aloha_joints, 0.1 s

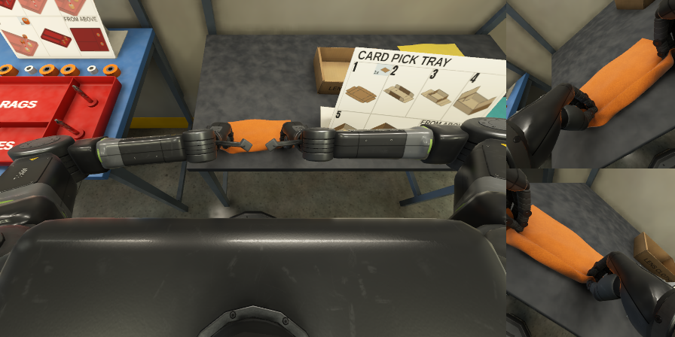R joints 63 45 -97 127 18 -73 90, 380 -109 21, 2 7 -100, 99 10 3, 0, tips 13 49 120, 21 57 125, 3 57 125, -12 51 121, -28 53 110. L joints 52 40 -86 125 15 -80 85, 380 86 19, 3 -7 -100, -100 7 -4, 0, tips 18 -55 118, 23 -58 126, 4 -53 124, -13 -50 122, -28 -52 109. Torso joints 326. Base. Head 0 66. Camera 59 0 573, 39 0 -92, 0 -100 0
[0.913, 0.704, -1.497, 2.184, 0.267, -1.403, 1.479, 0.00, 0.018, -0.055, 0.118, 0.023, -0.058, 0.126, 0.004, -0.053, 0.124, -0.013, -0.050, 0.122, -0.028, -0.052, 0.109, 1.104, 0.793, -1.699, 2.209, 0.321, -1.271, 1.568, 0.00, 0.013, 0.049, 0.120, 0.021, 0.057, 0.125, 0.003, 0.057, 0.125, -0.012, 0.051, 0.121, -0.028, 0.053, 0.110, 0.326, 0.000, 0.000, 0.000, 0.001, 1.152]

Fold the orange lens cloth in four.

[0.916, 0.705, -1.493, 2.182, 0.288, -1.403, 1.472, 0.00, 0.020, -0.076, 0.104, 0.019, -0.034, 0.115, 0.005, -0.045, 0.120, -0.013, -0.049, 0.122, -0.028, -0.053, 0.109, 1.106, 0.795, -1.698, 2.206, 0.335, -1.266, 1.563, 0.00, 0.020, 0.076, 0.103, 0.020, 0.035, 0.115, 0.004, 0.046, 0.120, -0.012, 0.051, 0.121, -0.028, 0.053, 0.110, 0.326, 0.000, 0.000, 0.000, 0.001, 1.151]
